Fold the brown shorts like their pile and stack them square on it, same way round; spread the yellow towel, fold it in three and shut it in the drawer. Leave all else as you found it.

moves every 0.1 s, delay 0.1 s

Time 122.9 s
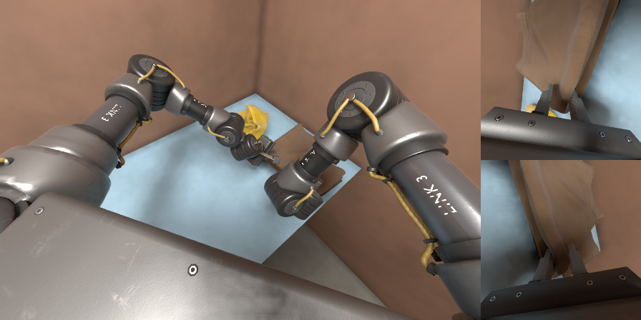C554 R562647330536568564558430541029e556551313 L533647364553572545445570454030e445561351 E517554

R489482490500499508500 L489482490496500505500e499477502
R487480489500499508504e495474497 L488480489495500506506e501470501
R487475489498499509500e502465496 L488475489494500507500e503464499
R488471489497499511504e517460495 L487471489494500508504e505461498
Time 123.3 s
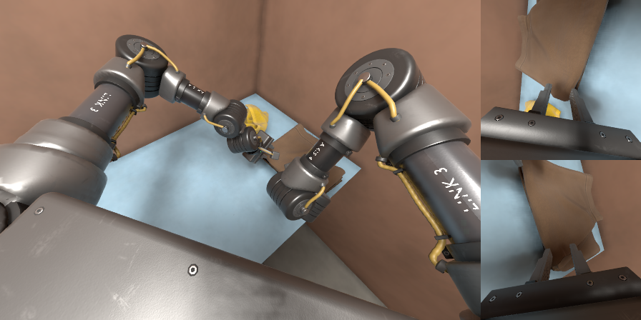C554 R557639326528572564565437543036e556542312 L528639360548578540440563450036e444551352 E517554

R491467491496498512500 L490466491492500510500e507458496
R493467493495498512500 L493466493492500510500e509459494
R496477497496498508500 L497477496494500507500
hold
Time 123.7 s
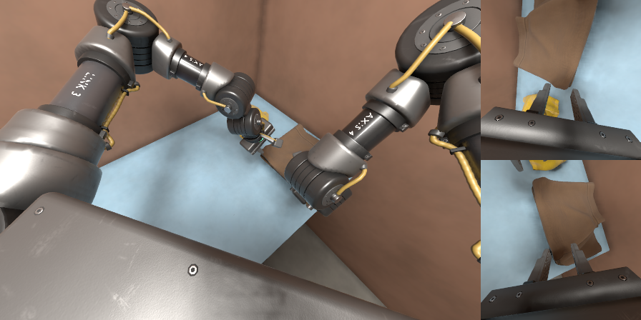C554 R553626323514579560573451547040e567526310 L524626357538587532433550445040e446536351 E517554

L499499500
R498500501500500500500
hold
hold
